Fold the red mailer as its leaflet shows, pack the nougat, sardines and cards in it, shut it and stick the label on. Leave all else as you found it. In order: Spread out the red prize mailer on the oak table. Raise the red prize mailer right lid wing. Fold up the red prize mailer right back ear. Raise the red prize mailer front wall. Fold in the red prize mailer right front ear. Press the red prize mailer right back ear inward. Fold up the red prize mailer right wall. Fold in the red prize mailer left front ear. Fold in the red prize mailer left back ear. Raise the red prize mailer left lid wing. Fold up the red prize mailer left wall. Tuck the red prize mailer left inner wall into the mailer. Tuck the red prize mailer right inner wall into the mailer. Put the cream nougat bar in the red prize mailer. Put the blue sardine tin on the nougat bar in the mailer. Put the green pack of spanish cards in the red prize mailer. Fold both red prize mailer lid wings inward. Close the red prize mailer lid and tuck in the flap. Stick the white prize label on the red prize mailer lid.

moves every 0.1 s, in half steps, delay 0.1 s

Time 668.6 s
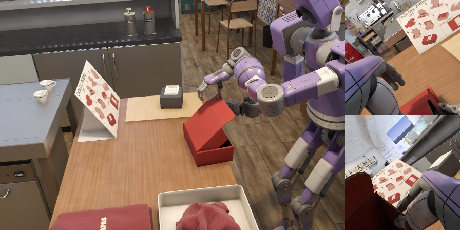C531 R529706597414516451449483584000t514537624i521551625m503548624r488545621e643702642 L533682587485599498598515516060t515489625i521413625m504414626r488413622e582652520

L501558498500500492500t500507500
L494550498500502494500t500507499
L490544497t500506499
L487536496500500500500
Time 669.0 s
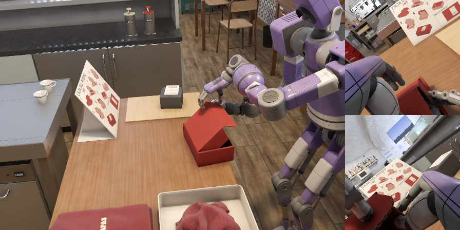C531 R528706597415516451448483584000t514537624i521550625m503548624r488545621e642702642 L532692587491600498598509516066t515494624i521413625m504414626r488413622e583657520

Rt498533484m502490494 L487526496t500502500
L490516497
Rm501492496 Lt500500501
Rm498497499r500498499 Lt500498501
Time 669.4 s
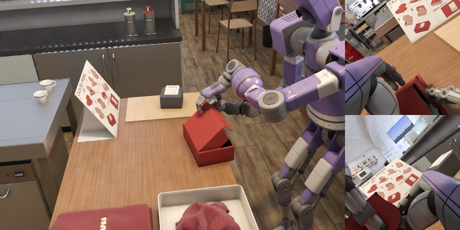C531 R528706597414516451448483584000t514536624i521550625m507549625r489545621e642702642 L530695587492600499598508516069t515497624i521413625m504414626r488413622e584658520

Lt500497501
Rt499534484m500495497 Lt500496501
Lt500496500
Lt500495500
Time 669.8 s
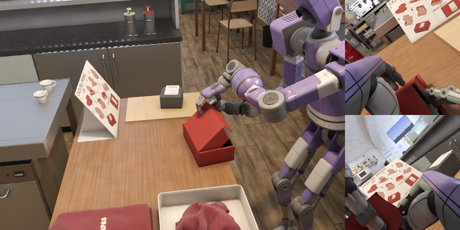C531 R528706597415516451448483584000t514536624i521550625m505548625r488545621e642702642 L530695587492600499598509516068t515496625i521413625m504414626r488413622e584658520

hold
L502496494500496500500t500495500
L511478484500488500500t500495500
Rt500534484r501497498 L515464475499486502500t499495500
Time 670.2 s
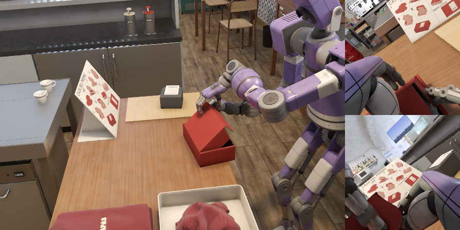C531 R528706597415516450448483584000t514536624i521550625m505548625r488545621e642702642 L531695586492600499598508518066t516495624i521413625m504414626r488413622e584658520

L517464469t499495500
Rt499520493i498488495m500497499r500499499 L513474475t498495500
Rt500502500i500499500m500499500r499500500 L506488485
Rt500499500i501501500m500501500r500501500 Lt499499500e497492495
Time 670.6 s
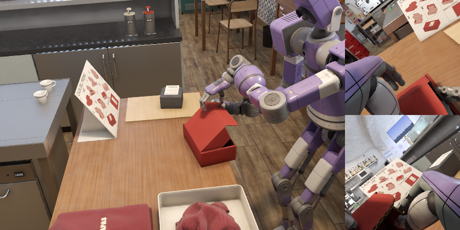C531 R528705597415516450448483584000t514536625i520551625m505549625r488545620e642702642 L534688581491600498597509523062t515490624i521413625m504414626r488413622e584656516

Rt500499500i502501500m500502500r500502500 Lt499500500
Rt499499499i500502499m500502499r500503500
Rt499498499i500502499m500503499r500503500 Lt500501500
Rt500493499i500511500m500511500r500508500 Lt500502500
